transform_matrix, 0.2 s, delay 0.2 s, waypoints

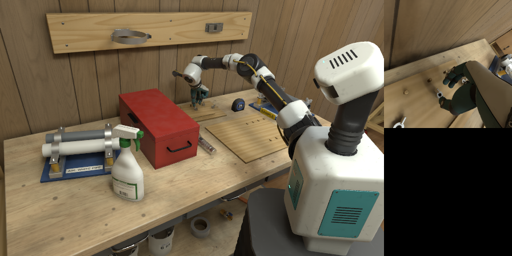R 406 -720 51, -1 0 -100, -40 -92 0, 28, tips 15 27 124, 23 69 125, 6 70 125, -10 40 66, -21 39 59. Base. Camera 349 515 666, 5 -85 -53, -99 -10 8
matrix: 0.918 -0.397 -0.005 0.406 -0.397 -0.918 0.003 -0.720 -0.006 -0.001 -1.000 0.051; gripper: 0.028; thumb: 0.015 0.027 0.124; index: 0.023 0.069 0.125; middle: 0.006 0.070 0.125; ring: -0.010 0.040 0.066; little: -0.021 0.039 0.059
base: 0.000 0.000 0.000

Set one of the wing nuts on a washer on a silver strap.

matrix: 0.919 -0.393 -0.001 0.406 -0.393 -0.919 0.000 -0.719 -0.001 0.000 -1.000 0.051; thumb: 0.015 0.024 0.124; index: 0.023 0.069 0.126; middle: 0.006 0.068 0.125; ring: -0.010 0.040 0.067; little: -0.021 0.040 0.059
